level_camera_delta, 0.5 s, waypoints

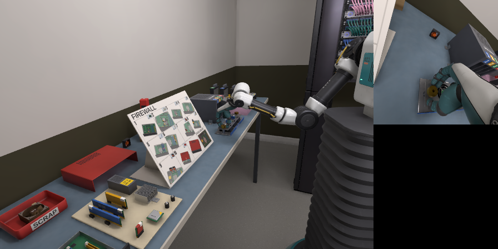R 178 425 1131, 0 100 0, -62 0 79, 34, tips 15 22 124, 24 71 125, 7 71 125, -10 40 62, -21 39 56. Base. Camera 479, -2 34 94, 100 6 0

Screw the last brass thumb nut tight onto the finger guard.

R500500501500371500499t500502500i500498500m500498500r500500504l500501503 B500500500
